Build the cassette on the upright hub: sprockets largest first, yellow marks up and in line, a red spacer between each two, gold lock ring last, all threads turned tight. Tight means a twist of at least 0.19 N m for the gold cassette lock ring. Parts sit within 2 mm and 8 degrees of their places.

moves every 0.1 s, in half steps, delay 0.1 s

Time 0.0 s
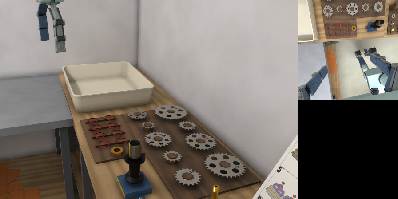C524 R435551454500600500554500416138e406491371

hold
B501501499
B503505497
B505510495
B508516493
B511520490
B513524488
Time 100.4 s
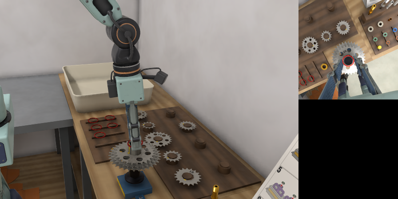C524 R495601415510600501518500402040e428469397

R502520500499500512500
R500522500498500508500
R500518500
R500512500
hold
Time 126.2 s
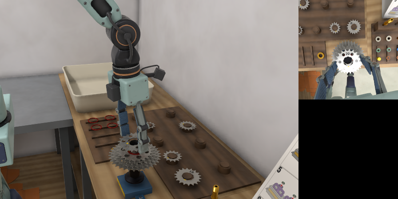C524 R495601414509599506555500416083e427469392

hold
hold
R501504502
R503508503502500499500
R503506503
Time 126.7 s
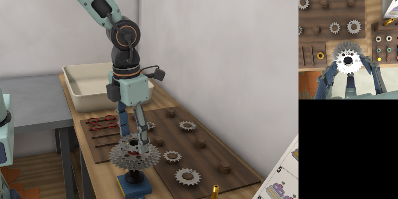C524 R495601414509599506555500416083e428470391

R501502502
R503500503
R505500503
R506502501497500503500
R506506501494500507500
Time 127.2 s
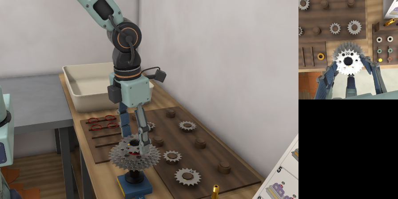C524 R495602415509599507555500416083e429470391

R504510501494500509500
R502512500494500509500
R502512500494500507500
R500512500495500505500
R500510500497500503500
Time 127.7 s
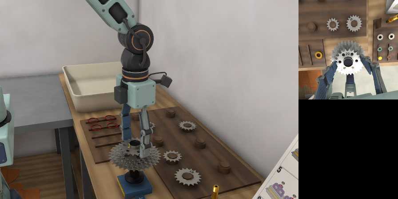C524 R496605415501600501554500416083e436473391

R500510500
hold
R500502500
hold
hold
R500500500500500500510
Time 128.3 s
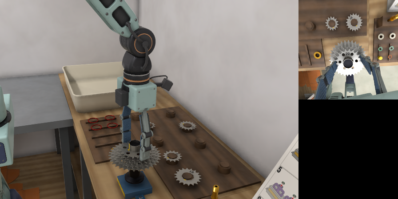C524 R496607415500600500554500416083e438474391

R500500500500500500509
hold
hold
R500494500
R500484500
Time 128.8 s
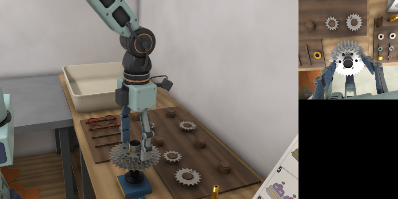C524 R496607415500600500554500416092e438474391

R499464504
R495442511500502500500e458478510
R487444534500504500500
R479468567500504500500
R476496589500504500500
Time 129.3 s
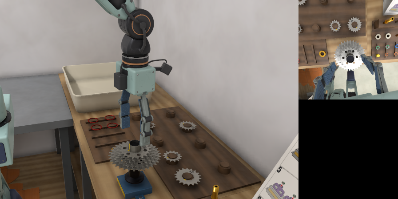C524 R494596418500600500553500415092e430470394

R472514594502506500500
R470524594502506500500
R473530590500506500500
R474534588502506500500
R474536588502506500500e544520530
